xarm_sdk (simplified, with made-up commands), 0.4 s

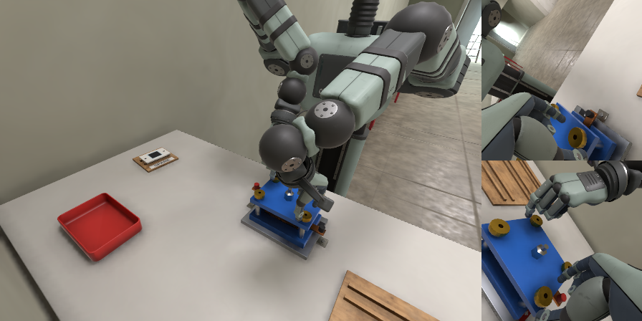R 393 -55 899, 0 0 -100, 99 11 0, 29, tips 13 11 105, 13 68 105, 5 37 63, -8 34 56. L 479 60 895, 0 0 -100, 96 -27 0, 28, tips 13 -11 104, 12 -68 105, 5 -37 62, -9 -34 55. Base. Camera 853 128 1239, -71 -45 -54, -55 84 2
right.set_servo_cartesian([393.1, -55.0, 898.7, 179.8, 0.0, 96.5])
right.set_gripper_position(302)
right.move_thumb(12.9, 10.8, 104.8)
right.move_index(13.0, 67.6, 105.4)
right.move_middle(5.3, 36.6, 62.8)
right.move_ring(-8.1, 33.8, 55.5)
left.set_servo_cartesian([479.1, 59.9, 895.2, -179.9, -0.2, 74.3])
left.set_gripper_position(298)
left.move_thumb(12.7, -11.2, 104.5)
left.move_index(12.4, -67.6, 105.4)
left.move_middle(5.3, -36.6, 62.4)
left.move_ring(-8.6, -34.2, 55.5)
base.move(0.0, 0.0, 0.0)

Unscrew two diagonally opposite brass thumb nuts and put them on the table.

right.set_servo_cartesian([392.7, -53.1, 882.9, 179.8, 0.0, 96.5])
right.set_gripper_position(205)
right.move_thumb(13.0, 17.4, 104.9)
right.move_index(13.0, 60.4, 105.4)
right.move_middle(5.4, 36.8, 62.4)
right.move_ring(-8.1, 33.8, 55.4)
left.set_servo_cartesian([479.0, 58.0, 881.5, -179.9, -0.2, 74.3])
left.set_gripper_position(195)
left.move_thumb(12.7, -17.9, 104.5)
left.move_index(12.4, -59.6, 105.4)
left.move_middle(5.3, -36.5, 61.7)
left.move_ring(-8.6, -34.4, 55.6)
base.move(-0.1, 0.1, 0.0)
